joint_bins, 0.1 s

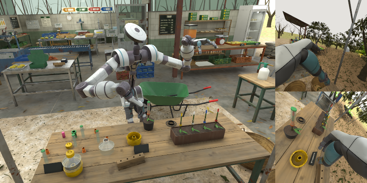R joints 51 64 -31 108 84 -77 -31, 620 -371 302, 1 -16 -99, 50 86 -13, 32, tips 21 32 153, 33 84 155, 9 84 154. L joints 45 61 13 135 35 -89 84, 591 450 713, 81 -21 -55, -49 -75 -44, 119, tips 21 13 152, 30 -130 154, 6 -130 154. Torso joints 541. Base. Camera 1609 -964 1041, -77 48 -42, 54 84 -2

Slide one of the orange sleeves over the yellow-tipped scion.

114 143 128 136 130 147 132 70 128 128 128 128 128 128 128 128 128 127 127 128 128 127 128 128 255 128 128 128 128 128 128 128 128 128 129 128 128 128
